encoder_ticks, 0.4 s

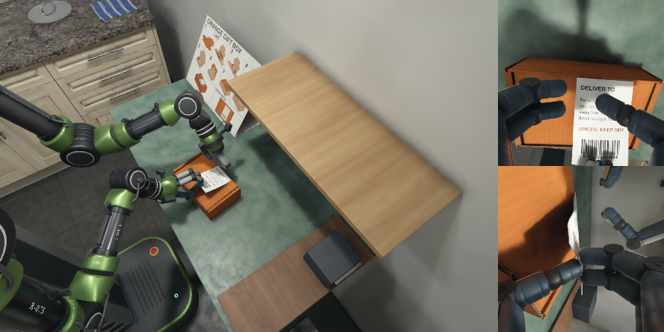R joints -46 -15 116 -27 -87 49, 456 -53 117, 92 -14 -35, 36 7 93, 0, tips 0 -7 129, 12 6 130, -12 6 130. L joints -19 14 97 35 -87 122, 539 -9 118, 5 -3 -100, 13 -99 3, 26, tips 0 22 130, 12 -21 131, -12 -21 131. Torso joints 754. Base. Camera 328 -499 925, 31 43 -85, 83 -56 1
1519,1875,3371,1744,1055,2606,0,0,-7,129,12,6,130,-12,6,130,1827,2211,3148,2450,1054,3433,26,0,22,130,12,-21,131,-12,-21,131,754,0,0,2048

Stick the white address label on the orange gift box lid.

1542,1897,3371,1804,979,2560,0,0,-2,126,12,2,127,-12,2,128,1782,2209,3131,2434,1096,3456,26,0,22,130,12,-21,130,-12,-21,131,754,0,0,2048
